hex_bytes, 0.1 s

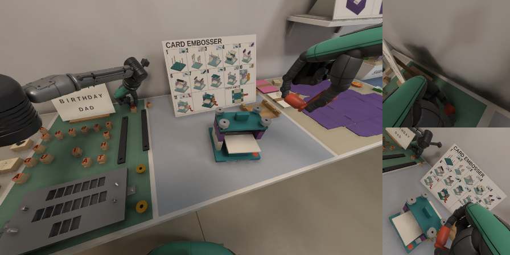R 228 154 232, -1 100 -1, -48 0 88, 24, tips 15 20 125, 15 73 125, 6 45 63, -10 43 56, -22 42 51. L -290 373 519, 2 99 13, 98 1 -21, 5, tips 15 -32 124, 16 -61 125, 7 -43 72, -10 -40 64, -21 -39 58. Base. Head 0 32. Camera 388, 0 72 69, 100 0 0

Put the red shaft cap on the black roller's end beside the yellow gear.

800800800800800800E8180080080080080080080080080080080080080080080080D8007A8800800800FFF8008008008008008008007FF7F08018007E9800800800800800800800800
